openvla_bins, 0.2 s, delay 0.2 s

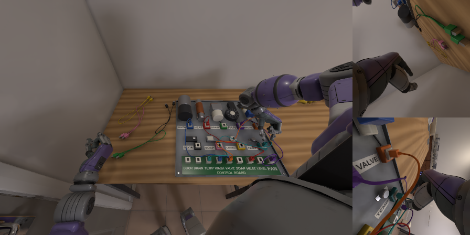R 440 98 563, -1 100 -1, 100 1 6, 13, tips 15 27 124, 15 66 125, 7 43 74, -10 40 66. L -323 82 467, -65 -61 46, -76 53 -37, 12, tips 15 -27 124, 15 -66 125, 6 -43 74, -10 -40 66. Base. Head -28 50. Camera 1410, 0 -64 -77

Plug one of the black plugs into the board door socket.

128 114 112 128 128 128 34 128 128 128 128 128 128 128 128 128 128 128 128 128 128 128 128 128 128 33 128 128 128 128 128 128 128 128 128 128 128 128 128 128 128 128 128
